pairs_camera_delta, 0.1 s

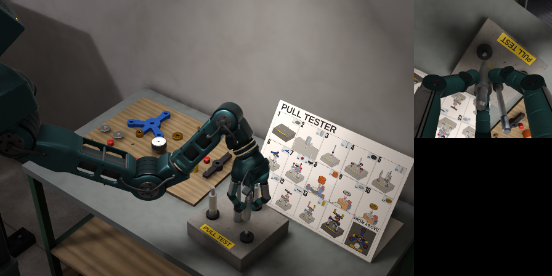R 107 163 1566, 2 79 61, -78 -37 51, 15, tips 0 -14 152, 15 8 151, -15 9 152. Base. Camera 1271, -1 -79 -61

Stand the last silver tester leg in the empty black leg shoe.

position x=-1 y=+0 z=+0 grip=-15 thumb thumb_x=+0 thumb_y=+20 thumb_z=-12 index index_x=-28 index_y=-13 index_z=-19 middle middle_x=+28 middle_y=-15 middle_z=-20 | base forward=+0 left=+0 turn_left=+0.0
